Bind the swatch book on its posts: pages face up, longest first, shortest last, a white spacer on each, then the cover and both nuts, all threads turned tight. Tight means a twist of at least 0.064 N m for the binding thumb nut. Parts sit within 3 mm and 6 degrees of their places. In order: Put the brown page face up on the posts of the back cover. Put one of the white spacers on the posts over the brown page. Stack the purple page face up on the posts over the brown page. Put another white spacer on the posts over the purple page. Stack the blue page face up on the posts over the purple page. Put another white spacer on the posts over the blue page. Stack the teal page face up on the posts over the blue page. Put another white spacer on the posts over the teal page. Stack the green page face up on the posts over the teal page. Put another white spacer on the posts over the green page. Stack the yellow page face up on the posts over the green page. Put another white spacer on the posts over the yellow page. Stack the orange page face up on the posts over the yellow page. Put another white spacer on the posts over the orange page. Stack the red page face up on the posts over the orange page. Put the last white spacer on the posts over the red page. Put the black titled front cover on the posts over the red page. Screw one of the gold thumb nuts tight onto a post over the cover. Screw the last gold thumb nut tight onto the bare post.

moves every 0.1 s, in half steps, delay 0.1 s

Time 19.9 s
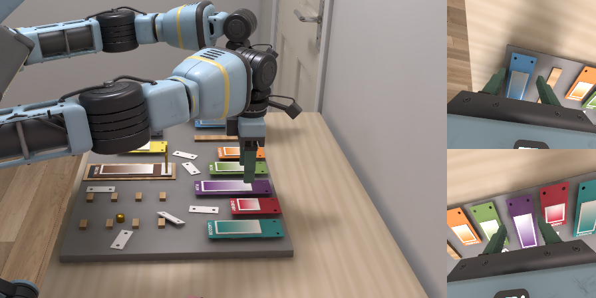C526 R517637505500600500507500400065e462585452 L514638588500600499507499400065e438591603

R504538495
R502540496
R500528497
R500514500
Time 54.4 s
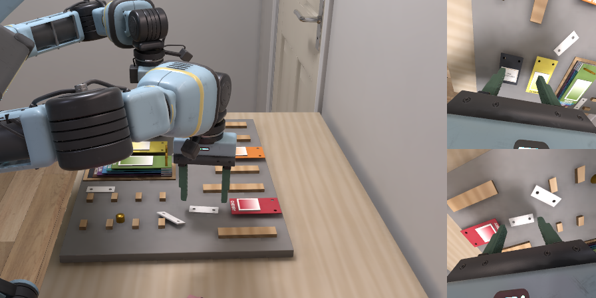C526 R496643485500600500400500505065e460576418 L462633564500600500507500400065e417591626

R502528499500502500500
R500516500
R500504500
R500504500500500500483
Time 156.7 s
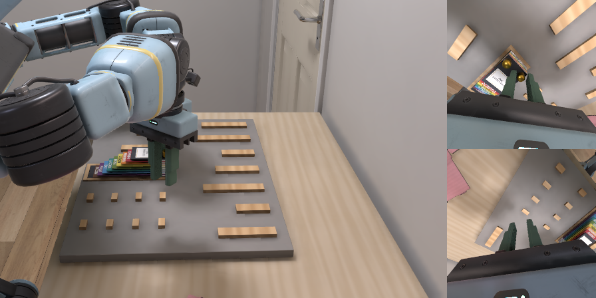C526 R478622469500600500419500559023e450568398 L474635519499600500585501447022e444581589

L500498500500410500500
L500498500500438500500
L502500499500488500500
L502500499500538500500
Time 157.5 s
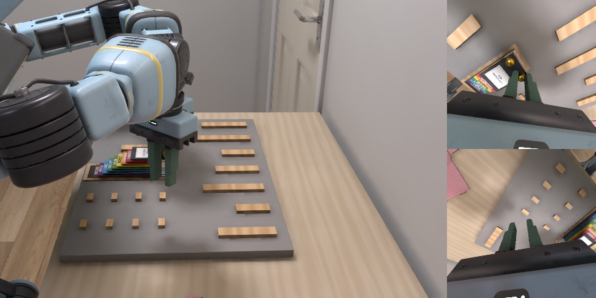C526 R478622469500600500419500559023e450568398 L474635519500600500559500419015e444582590

L502502499502616499500
L503502500502618499500
L501502502500618500500e501510502
L501502502500616500500
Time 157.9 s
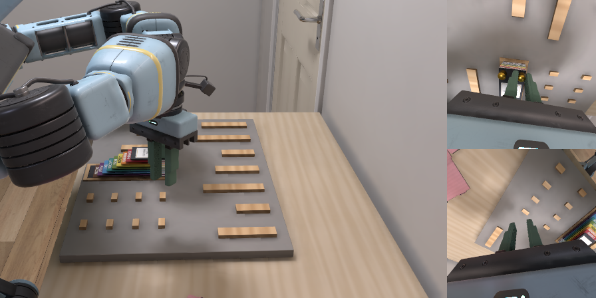C526 R478622469500600500419500559023e450568398 L474635519499600500465499406015e444584590

L501502502502616499500e502508499
L503502500502616499500
L503502500502616499500e502508499
L503502500500616500500
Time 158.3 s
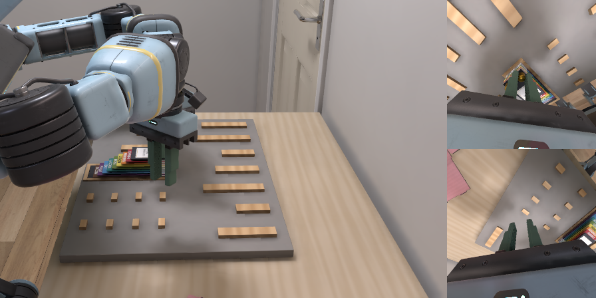C526 R478622469500600500419500559023e450568398 L474635519499600500406499467015e444586589

L501500502499616498500e502506499
L501500502500616497500
L503502500500616497500e500504500
L503502500502616499500
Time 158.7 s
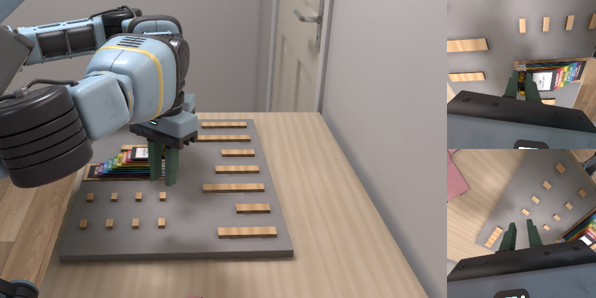C526 R478622469500600500419500559023e450568398 L474635519499600500409499542015e444587590

L503500500500616500500
L503500500499616498500e500506503
L503500500499616498500
L503500500500614497500
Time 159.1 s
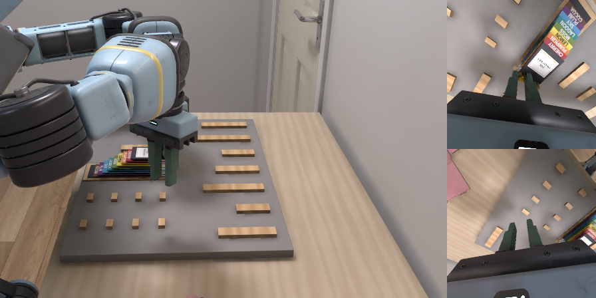C526 R478622469500600500419500559023e450568398 L474635519499600500485500599015e445589589

L503500500500598497500e500502500
L503502500500576500500
L502500499500556500500
L500500500500540500500
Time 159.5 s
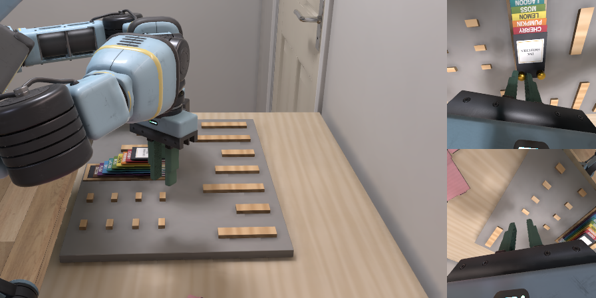C526 R478622469500600500419500559023e450568398 L475635519500600500533500594015e445590589

L498500501500526500500
L498500501500514500500
L500502500500506500500
hold
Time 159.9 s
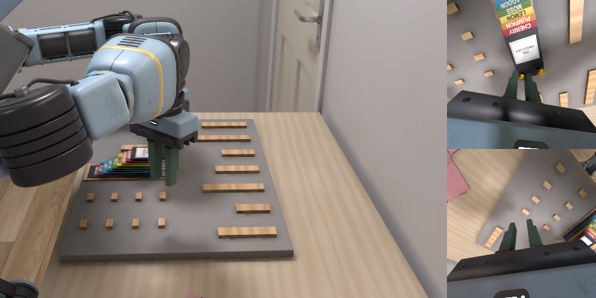C526 R478622469500600500419500559023e450568398 L474635519500600500545500589015e445590589

hold
L500500500500520500500
L500500500500542500500e500496500
L501500502500552500500
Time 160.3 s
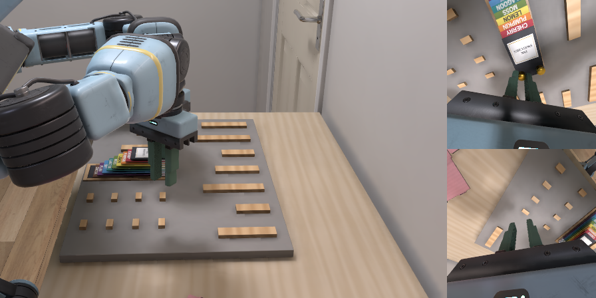C526 R478622469500600500419500559023e450568398 L474635519500600500558500582015e445590589

L501500502500552500500
L501502502500542500500
L500502500502532499500
L501500502502522499500
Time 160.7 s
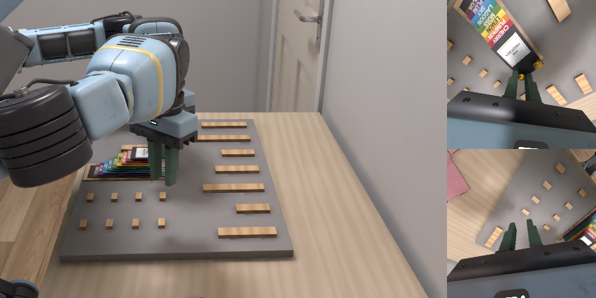C526 R478622469500600500419500559023e450568398 L474635519500600500580500559016e445591589

L501500502500512500500
hold
L501500502500502500500
hold
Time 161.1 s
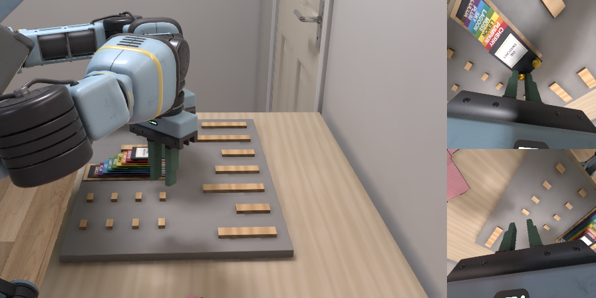C526 R478622469500600500419500559023e450568398 L474635519500600500584500554015e445591589

hold
L501502502500500500510
L501502502500500500508
hold
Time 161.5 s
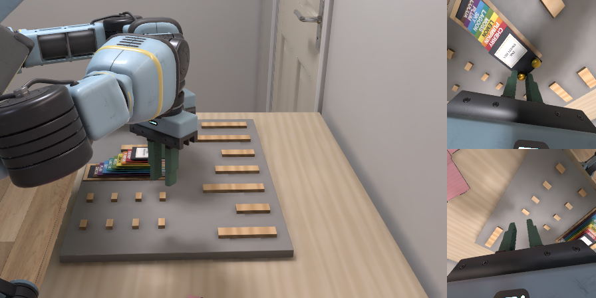C526 R478622469500600500419500559023e450568398 L475635519500600500584500554023e445591589

hold
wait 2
L500470500500500500540
L499438506500496500540e497464500
L499424528500478500535e489456516
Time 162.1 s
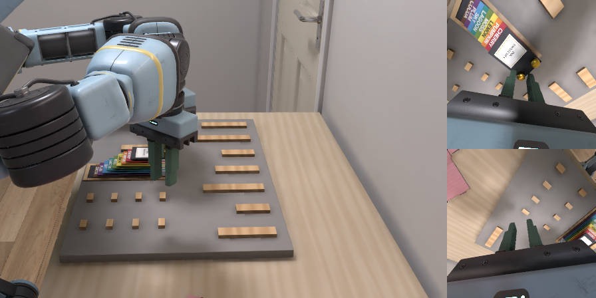C526 R478622469500600500419500559023e450568398 L475631519500600500584500555037e445587589

L502426559500456500500e478456540
L505444588500438500500e465460560
L505462605500426500500e454460574
L506474612500420500500e449472575
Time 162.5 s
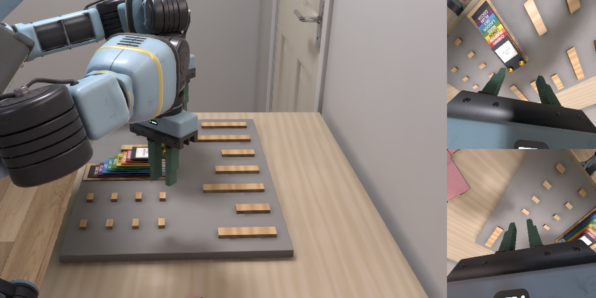C526 R478622469500600500419500559023e450568398 L475617534500600500559500581065e437579601

L506472606500422500500e450480566
L505482585498438501500
L504486560500456500500
L500494530501478502500
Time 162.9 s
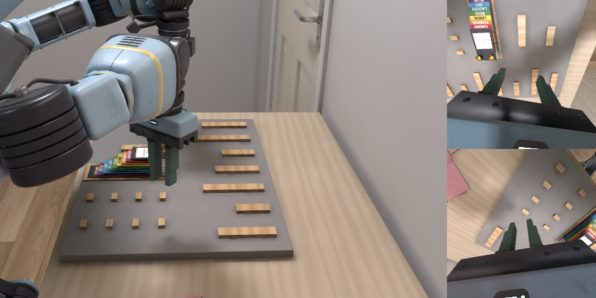C526 R478622469500600500419500559023e450568398 L477612554500600499510501599065e428576613

hold
L500500500
hold
hold
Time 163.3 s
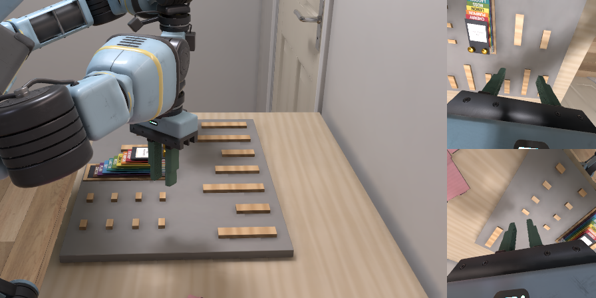C526 R478622469500600500419500559023e450568398 L477611556499600500504500600065e428576613

hold
hold
hold
hold
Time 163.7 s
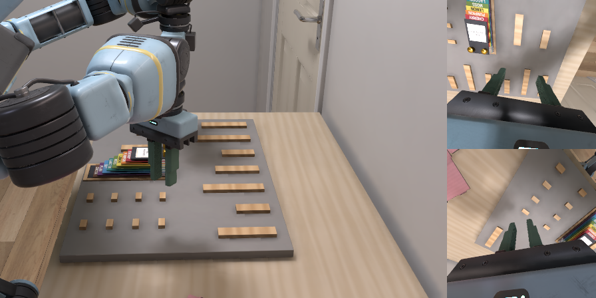C526 R478622469500600500419500559023e450568398 L477611557499600500505500600065e428576613

hold
hold
hold
hold
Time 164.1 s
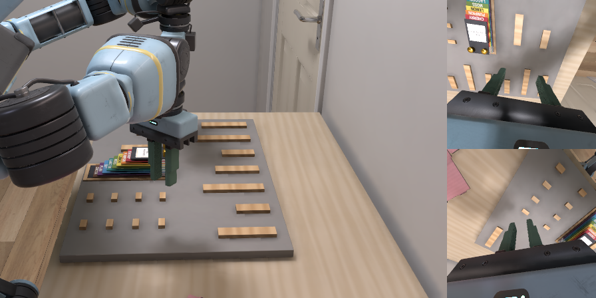C526 R478622469500600500419500559023e450568398 L477611557499600500505500600065e428576613

done
